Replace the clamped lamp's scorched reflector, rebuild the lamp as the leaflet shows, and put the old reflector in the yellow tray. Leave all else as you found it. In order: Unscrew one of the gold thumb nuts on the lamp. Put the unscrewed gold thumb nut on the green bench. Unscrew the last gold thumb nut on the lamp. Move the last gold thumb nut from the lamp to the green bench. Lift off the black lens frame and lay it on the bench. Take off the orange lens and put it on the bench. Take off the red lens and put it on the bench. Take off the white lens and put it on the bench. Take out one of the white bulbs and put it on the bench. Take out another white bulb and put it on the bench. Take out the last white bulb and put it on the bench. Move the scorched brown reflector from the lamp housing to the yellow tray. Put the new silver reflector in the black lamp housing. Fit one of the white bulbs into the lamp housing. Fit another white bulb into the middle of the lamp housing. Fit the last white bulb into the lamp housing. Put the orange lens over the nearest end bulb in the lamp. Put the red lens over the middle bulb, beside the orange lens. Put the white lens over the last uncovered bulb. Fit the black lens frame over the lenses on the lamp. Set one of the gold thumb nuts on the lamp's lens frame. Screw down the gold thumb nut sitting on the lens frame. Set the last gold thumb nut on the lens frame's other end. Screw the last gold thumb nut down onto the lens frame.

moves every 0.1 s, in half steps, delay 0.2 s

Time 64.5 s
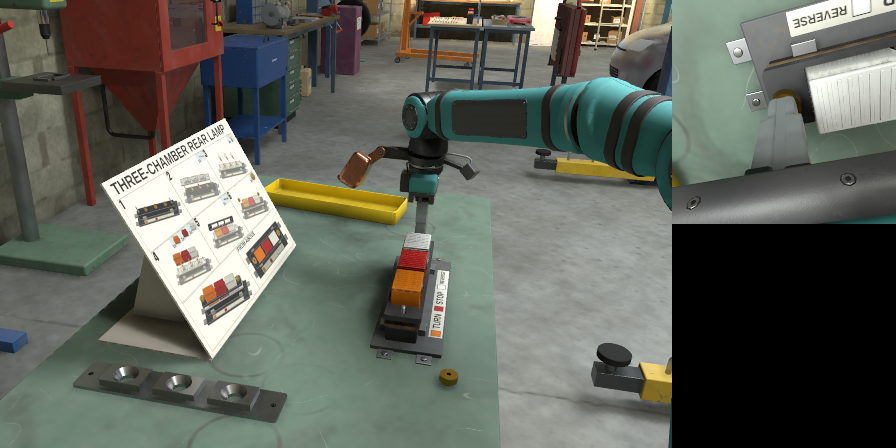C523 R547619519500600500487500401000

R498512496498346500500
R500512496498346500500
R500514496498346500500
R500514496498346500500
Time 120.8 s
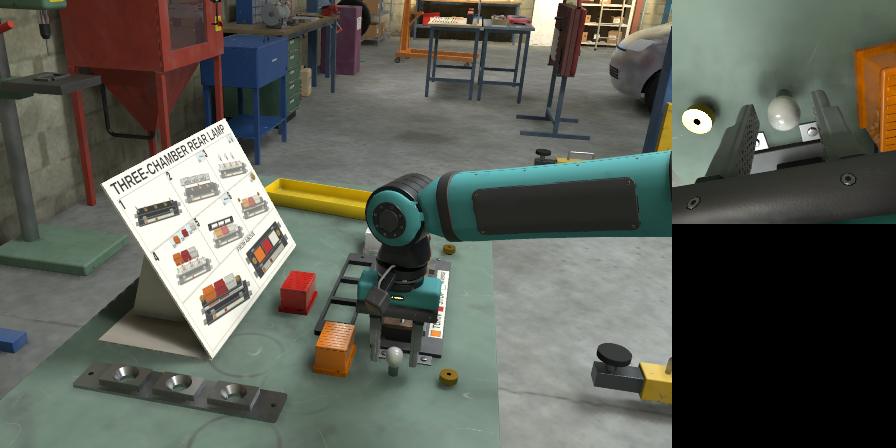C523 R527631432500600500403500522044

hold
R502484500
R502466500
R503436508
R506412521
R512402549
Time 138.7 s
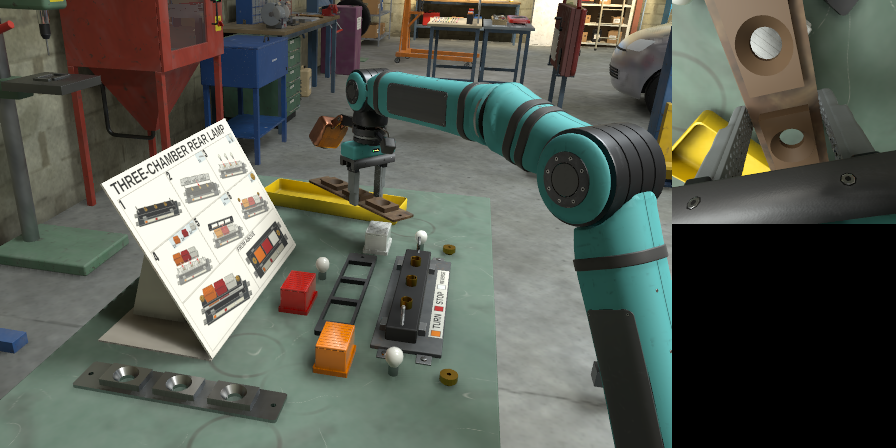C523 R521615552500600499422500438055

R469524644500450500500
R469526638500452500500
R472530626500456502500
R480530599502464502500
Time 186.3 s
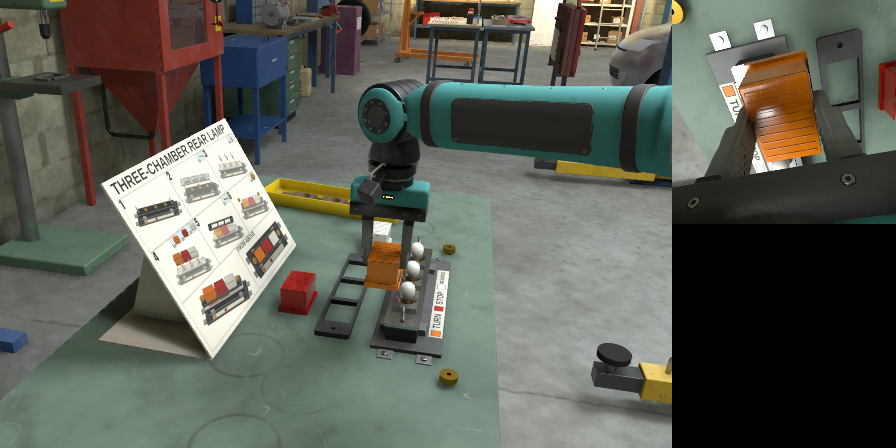C523 R526604457499600500402499522045

R536580529
R515582511
R506566502
R504538498
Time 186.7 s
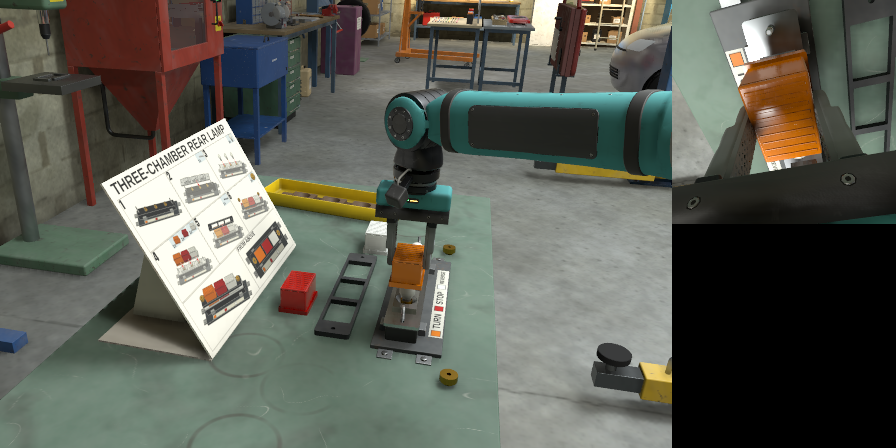C523 R535611465500600500402500522045

hold
R502504498
hold
hold
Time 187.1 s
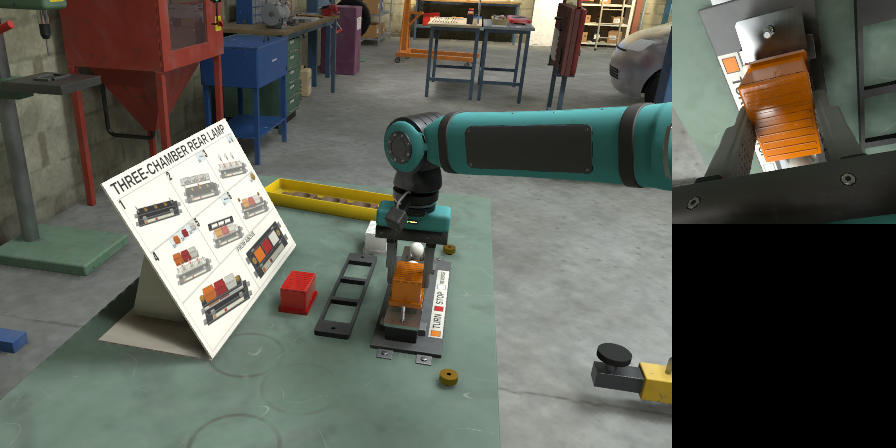C523 R535618465500600500402500522045

R502500500
R502502500
R502508500
R502514498
R502516498
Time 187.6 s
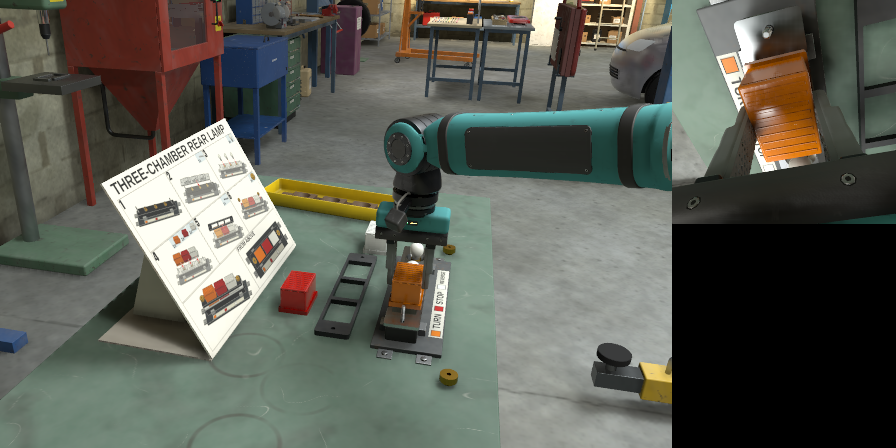C523 R535619466500600500402500522045

R502516498
R502510498
hold
hold
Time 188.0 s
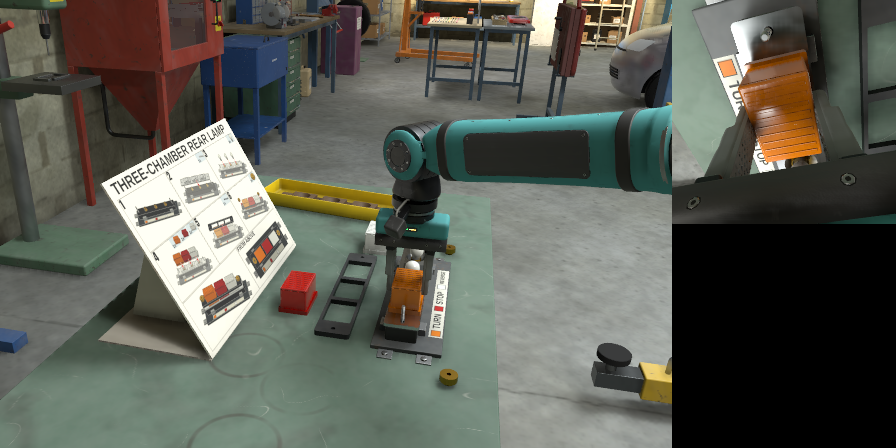C523 R535621466500600500402500522045

R502500498500500500521
hold
hold
hold
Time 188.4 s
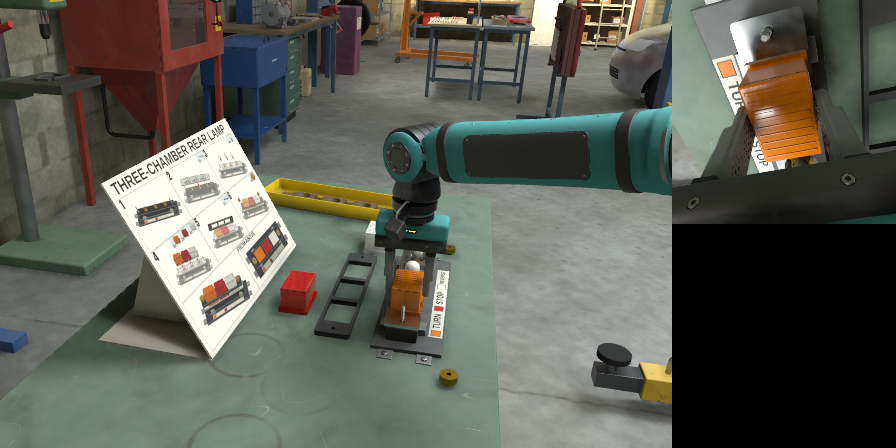C523 R535622466500600500402500521060

R502494498
R502482498
R500464500
R494438502
R479420506
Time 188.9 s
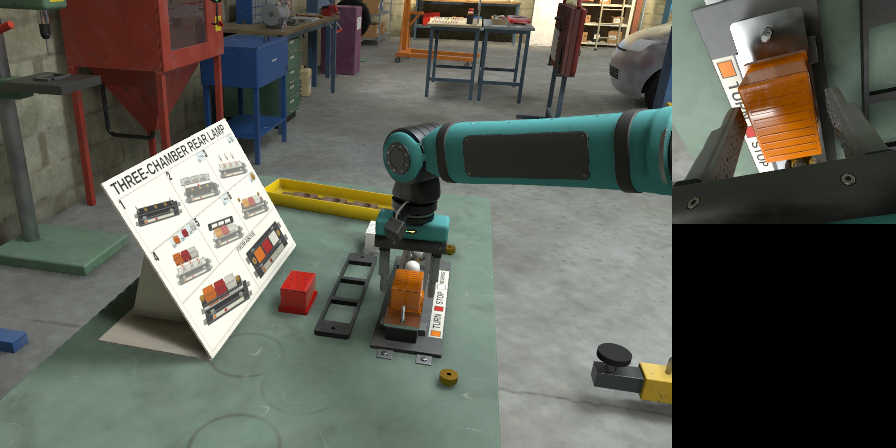C523 R535622466500600500402500522066

R444432518
R407460529
R381492539
R368514542
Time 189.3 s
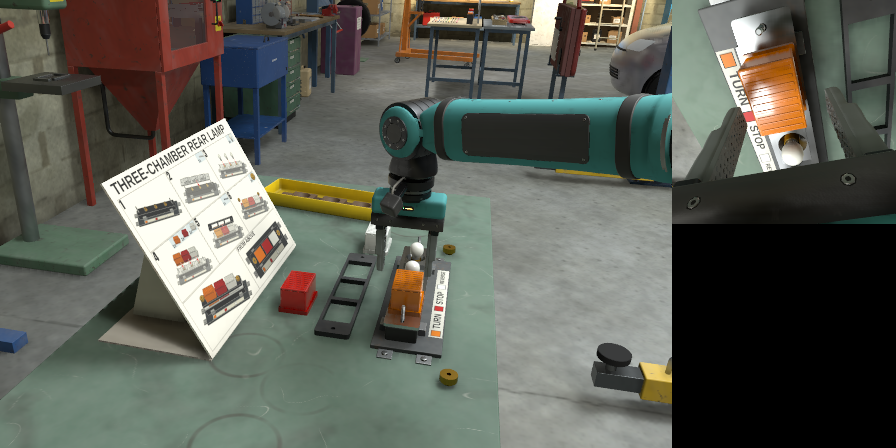C523 R532611467500600500402500522066

R366526544
R368534542
R374542540
R387548535
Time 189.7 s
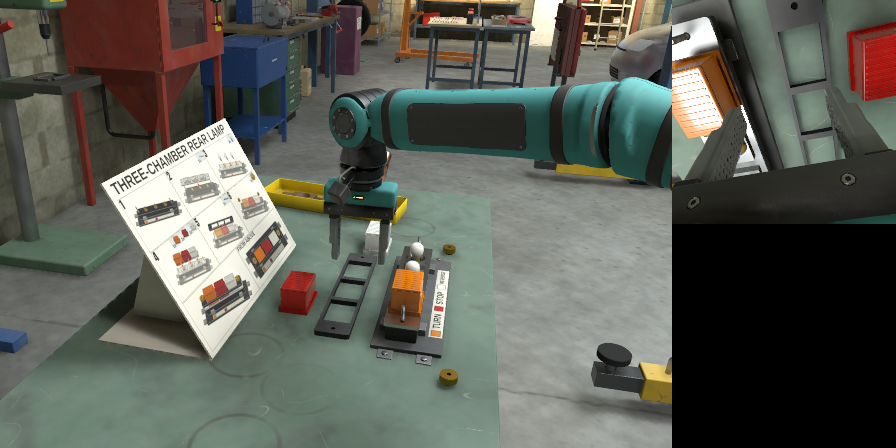C523 R512612473501600500402501522066

R416548525
R445540516
R471526508
hold
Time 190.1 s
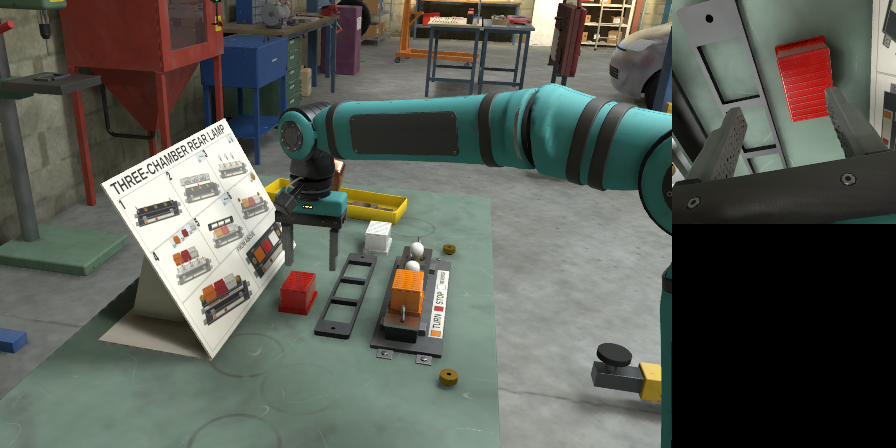C523 R493619480501600500402501521066

hold
hold
hold
R502514498500502500500
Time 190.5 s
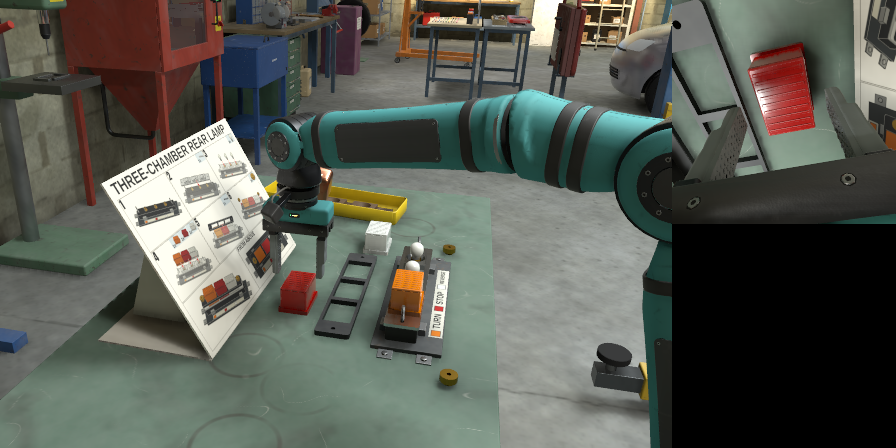C523 R490623481500600500402500522066

R502530498500504500500
R502544498
R502546500
R502534500
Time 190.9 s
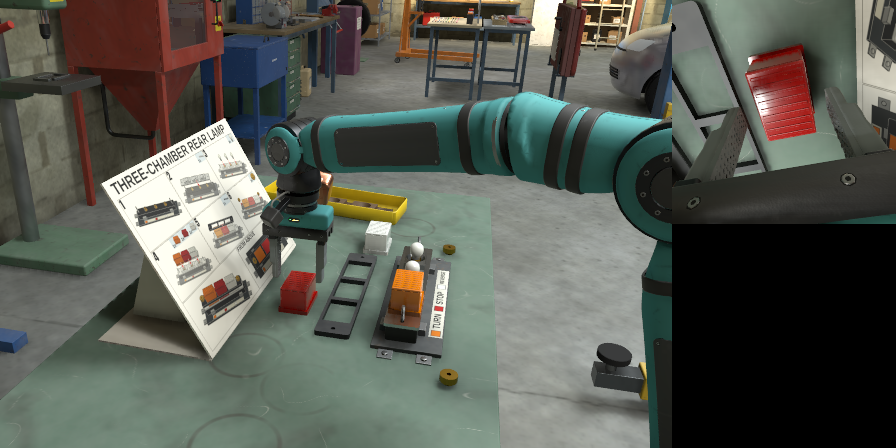C523 R490626481501600500403501523066

hold
R502506498
hold
hold
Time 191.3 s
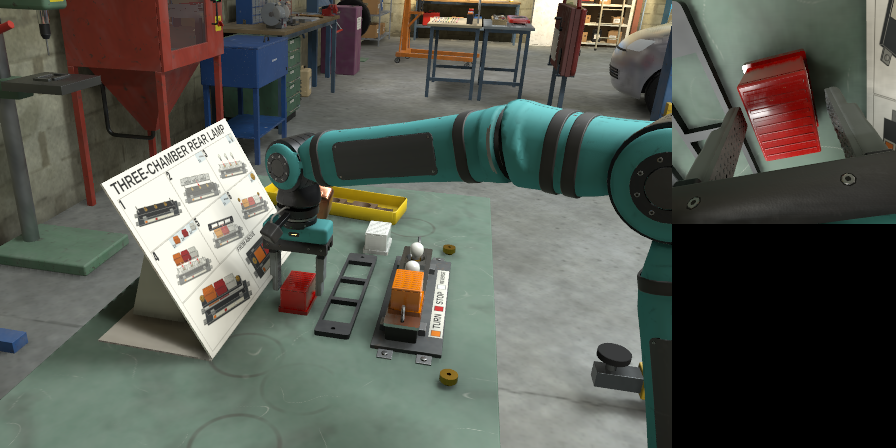C523 R490631481501600500403501523066

R502498498500500502460
R502498498500500502460
R502498498500500500460
R502498498500500500490
R502498500500500500490
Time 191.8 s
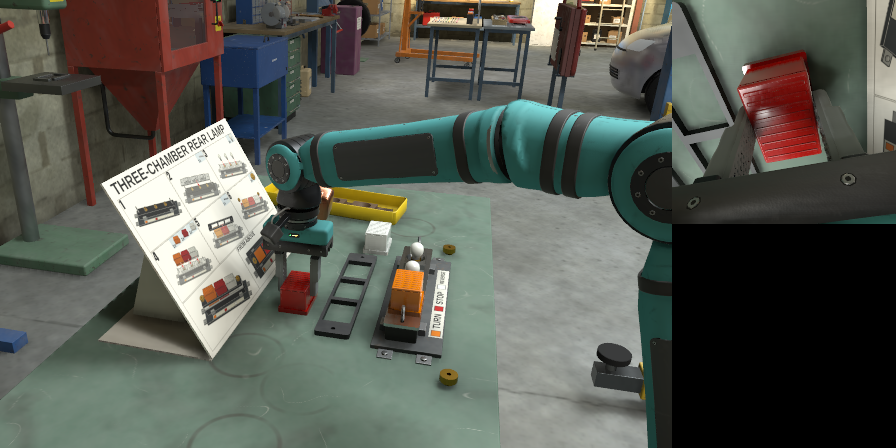C523 R490632481500600500403500523046

R502498500500500500490
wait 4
R506486498
R512472499
R530448500
R548428502
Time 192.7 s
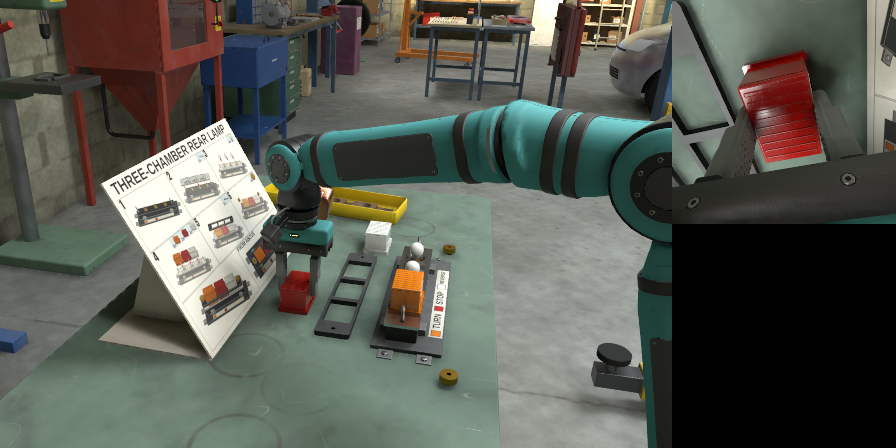C523 R490632481500600500403500523045

R572412504
R586404505
R600404508
R606406508500498500500
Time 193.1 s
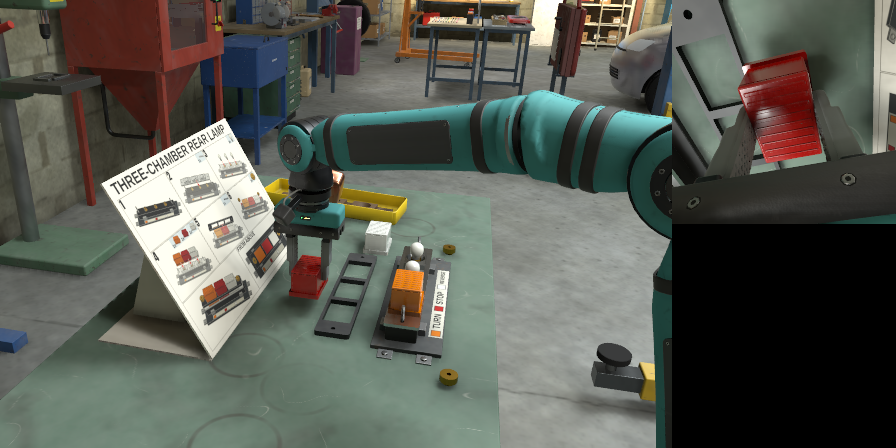C523 R496622482500600500403500523045

R612412509
R616418509
R624432510
R628452510
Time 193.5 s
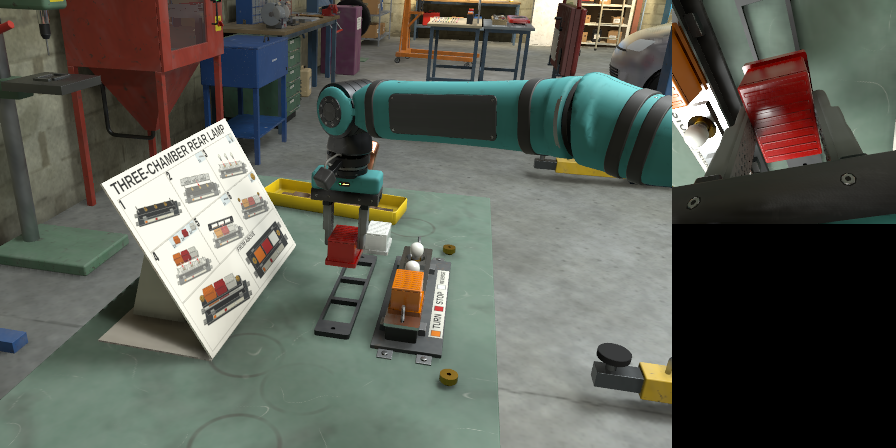C523 R511608483500600500403500523045

R620496509500498498500
R602540508
R570580505
R540598501
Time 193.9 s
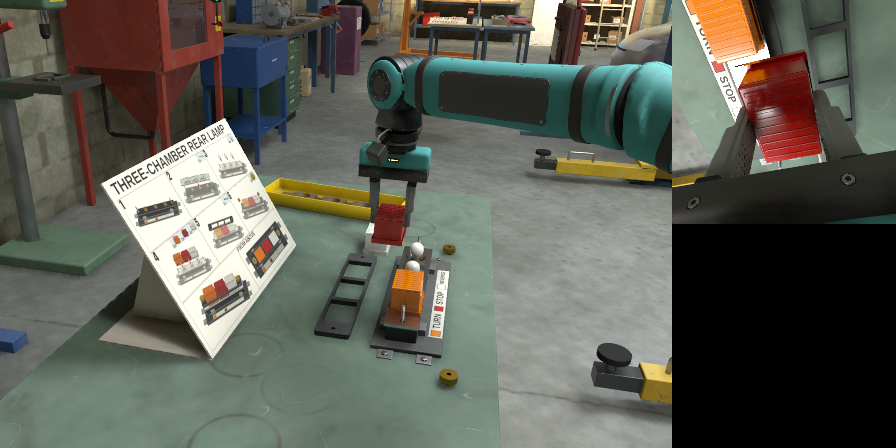C523 R531600485499600500403499522045

R518588499
R508568499
R504538498
hold
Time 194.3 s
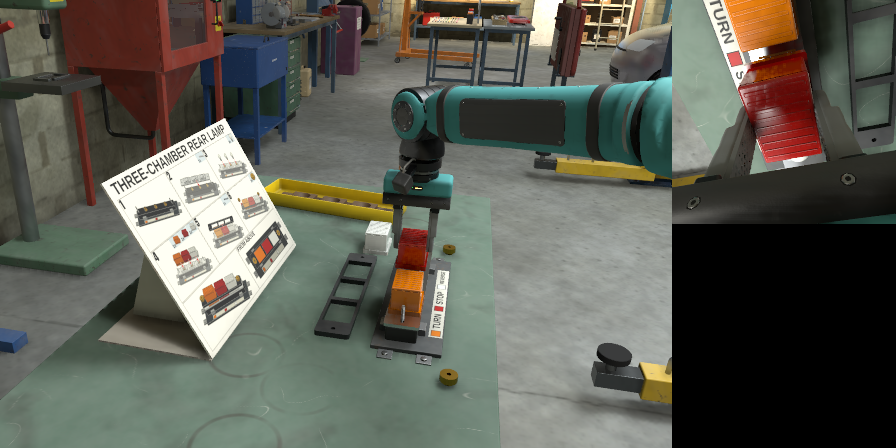C523 R539613485500600499402500521045

hold
R502500498
hold
hold
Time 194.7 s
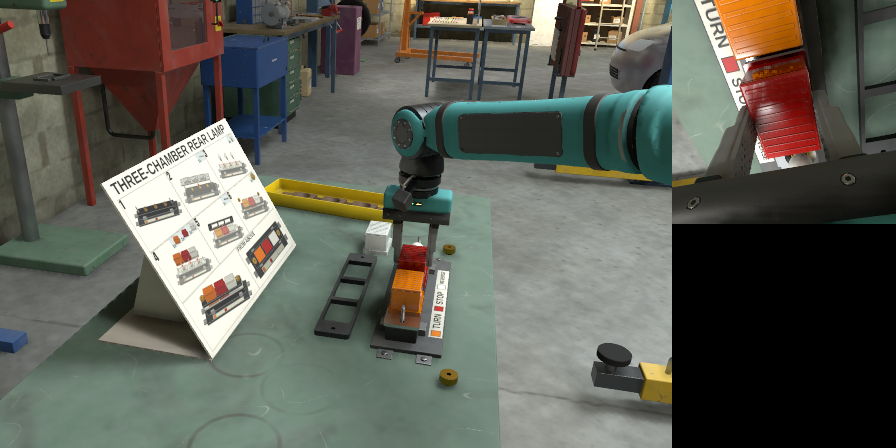C523 R539618485500600500402500522045

R502502498
R502508498
R502512498
R500512498
R500508498
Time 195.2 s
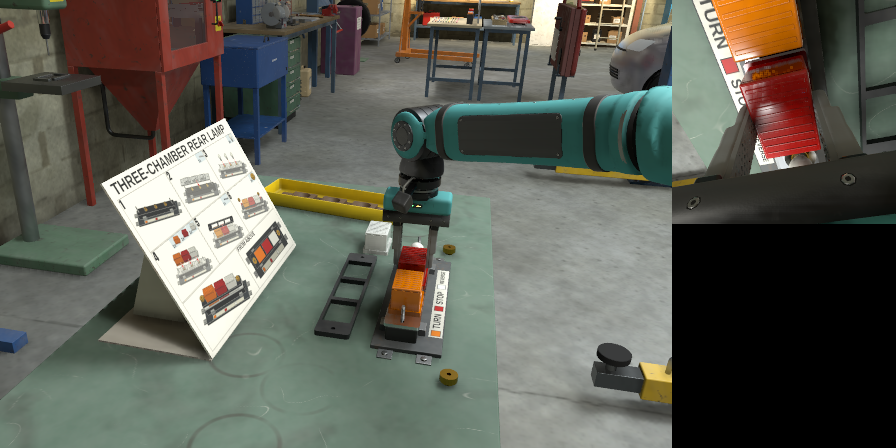C523 R540619485500600500402500522045

hold
hold
R502500498500500500521
hold
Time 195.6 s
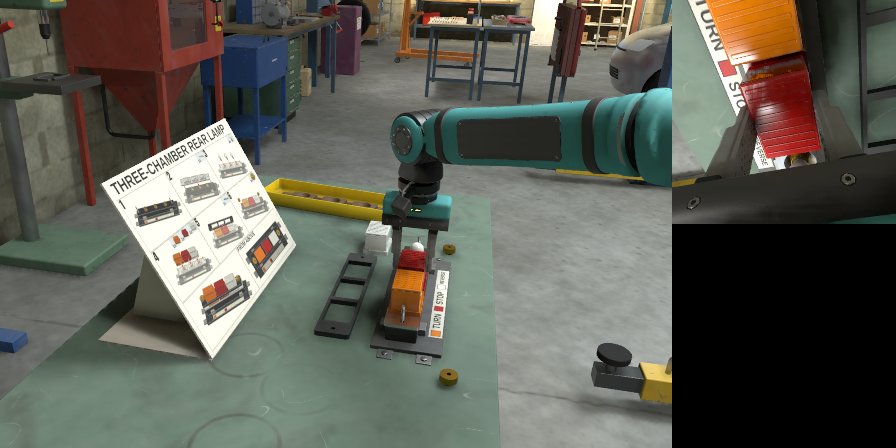C523 R539621485500600500402500522045

hold
hold
R504494498
R502484500
R502468500
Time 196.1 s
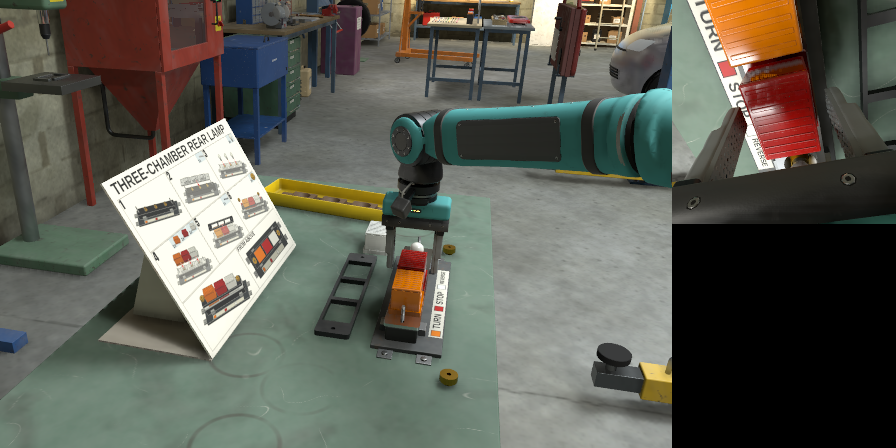C523 R539621485500600500402500522066

R499442508
R498426524
R491436560
R483462595
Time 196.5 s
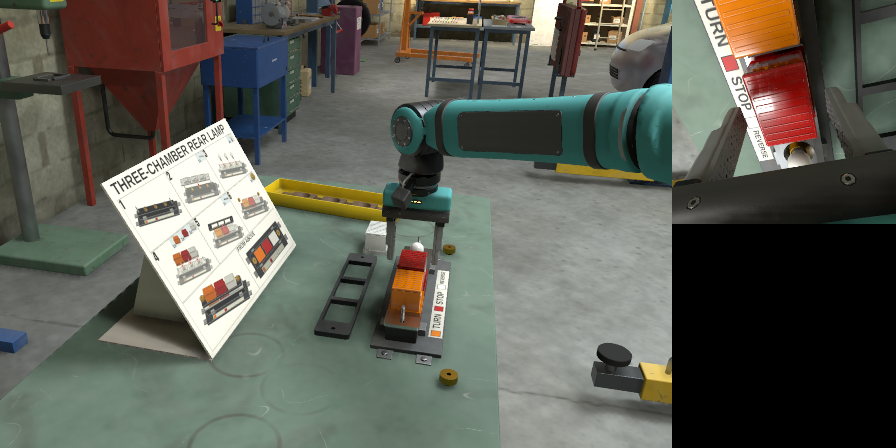C523 R539616486500600500402500522066

R476488621
R474506632500502500500
R475516634
R476522632
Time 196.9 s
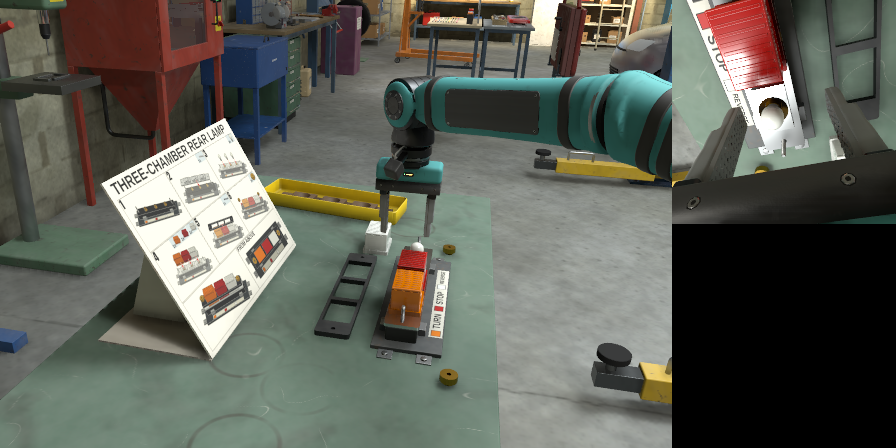C523 R536610500500600500402501522066

R476528632
R476534630
R476538623
R481542611
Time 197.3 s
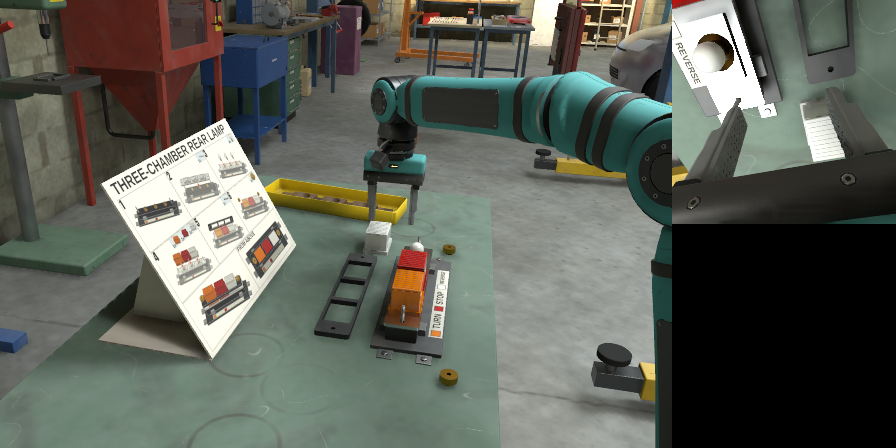C523 R532614522500600500403501522066

R485540583
R492536556
R496522530
hold
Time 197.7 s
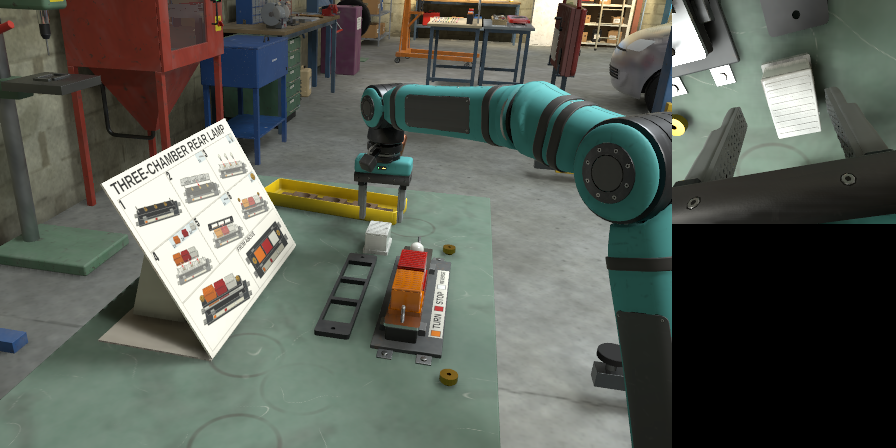C523 R529621539501600499403501522066

hold
hold
hold
R502514498500502502500
R504530498
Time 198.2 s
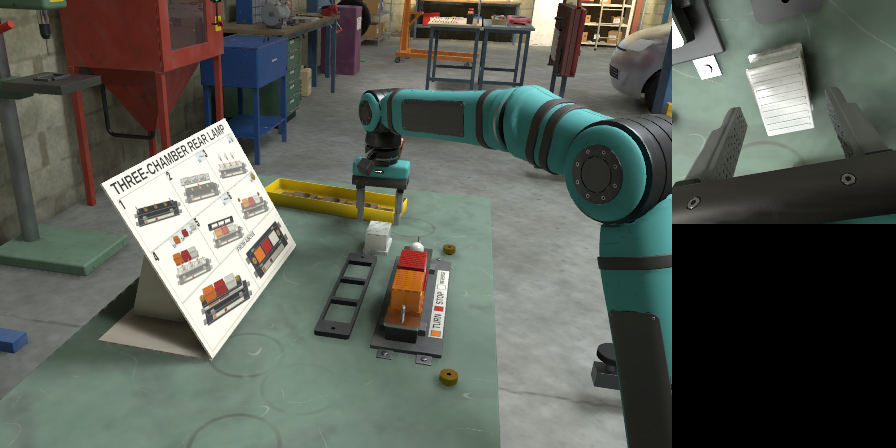C523 R528623541500600500403500523066

R504544498500504500500
R502546500500502500500
R502534498
R502520498
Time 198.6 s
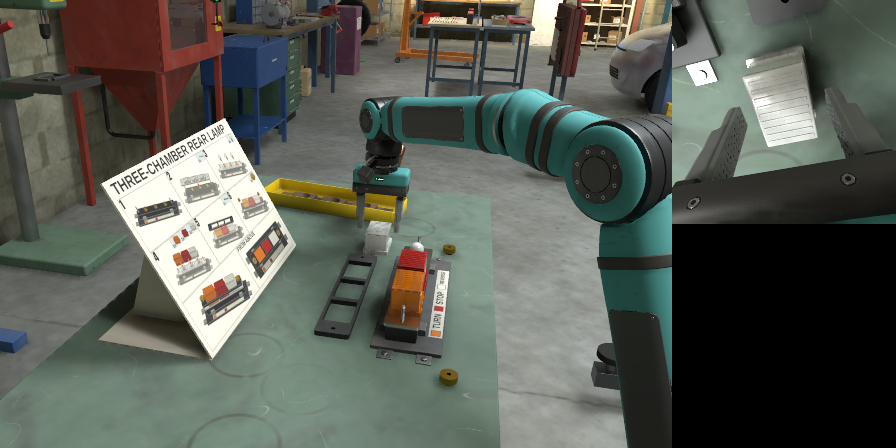C523 R529628541500600500403500524066

hold
hold
hold
R502498500500500500460
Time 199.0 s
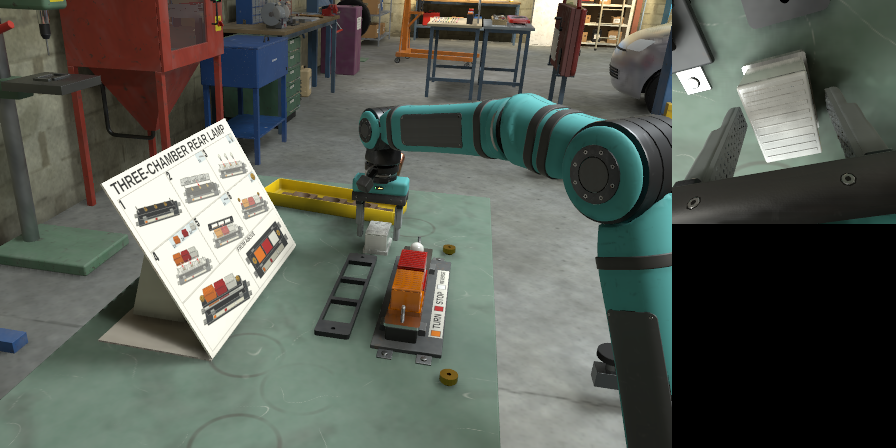C523 R529632541500600500403500524066

R502498500500500500460
R502498498500500500460
R502498498500500500490
R502498498500500500490
R502498498500500500490
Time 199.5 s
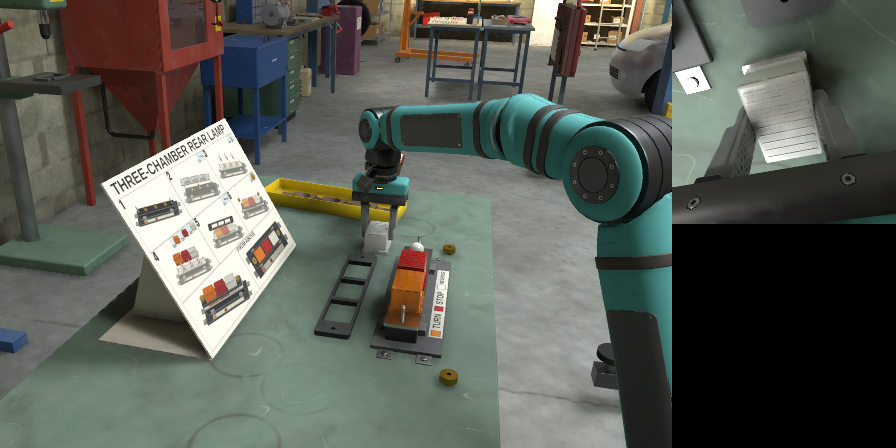C523 R529632542500600500403500524045

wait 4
R502486496
R505472490
R512448475
R519428459
R527412440
R534404424500498500500
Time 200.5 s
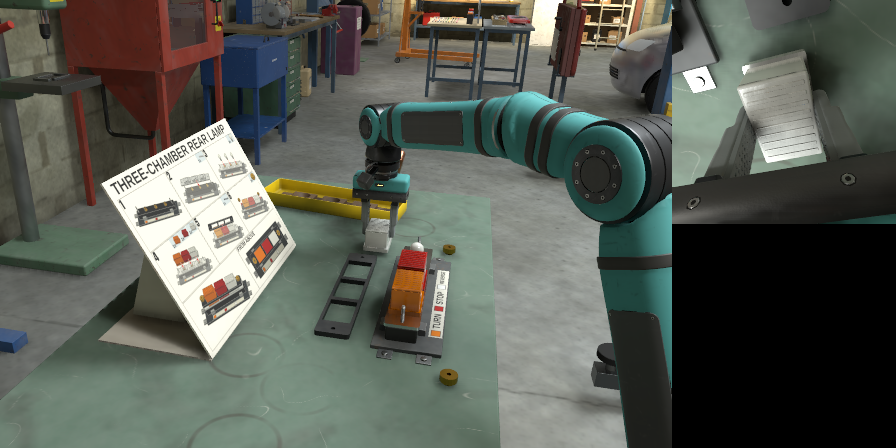C523 R529629540500600500403500524045

R539402413
R542406405500498500500
R544414399
R546430393500498500500
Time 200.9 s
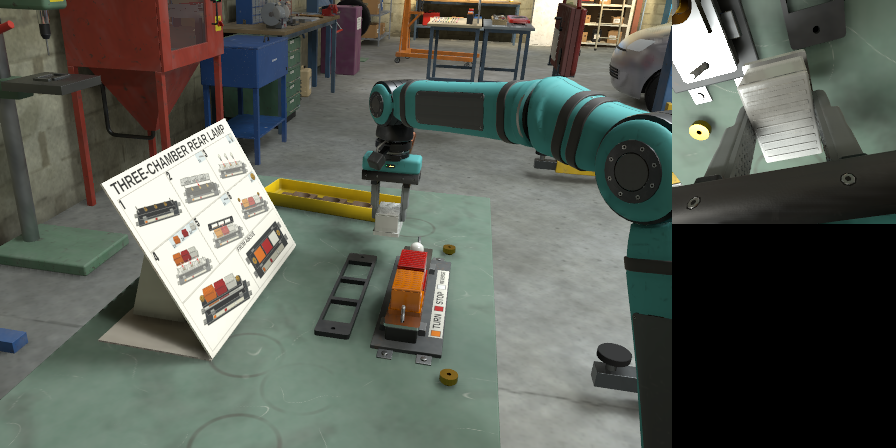C523 R533615530500600500403500523045

R546466393
R542508401
R532552428
R519578459
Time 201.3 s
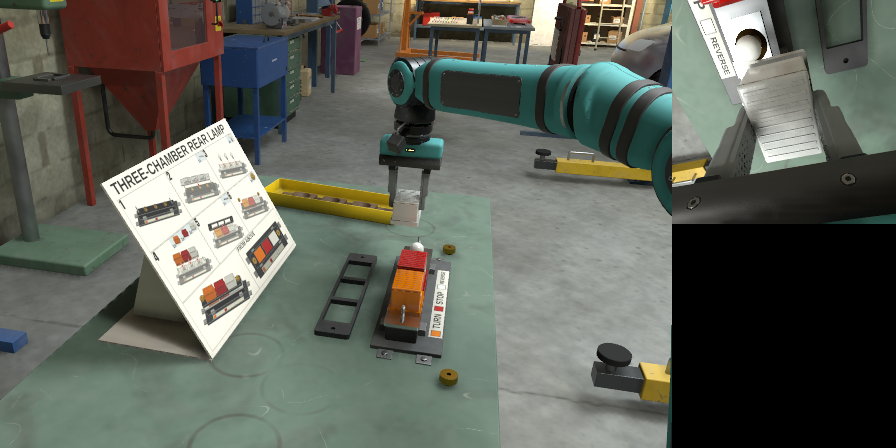C523 R540603514500600501403500523045

R509578483
R504564494
R502536496
hold
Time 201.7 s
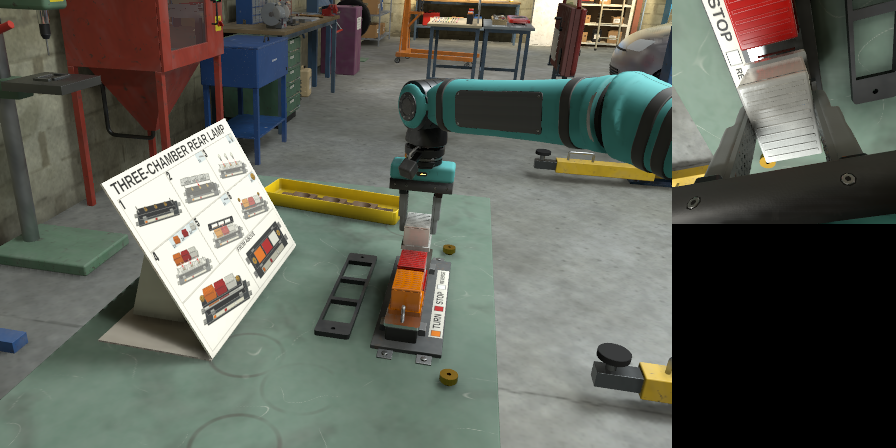C523 R544613505500600500403500522045

R502504498
hold
hold
hold
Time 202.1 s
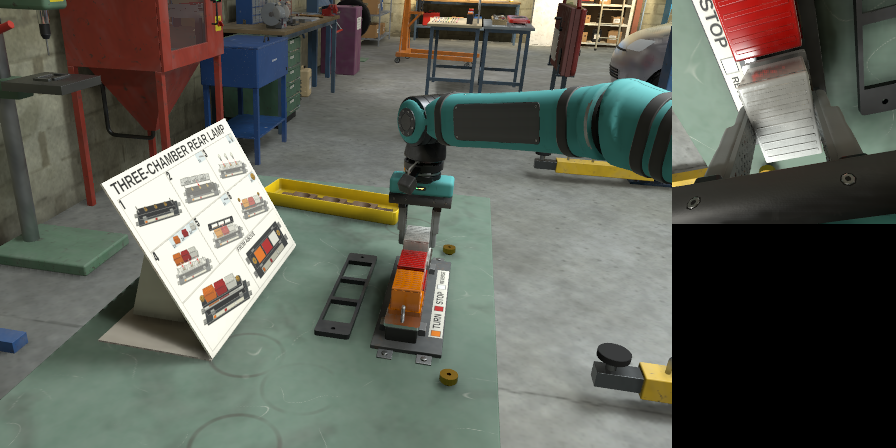C523 R544618505500600500403500522045

R502498498
R502502498500498500500
R502508498
R502512498
R502516498
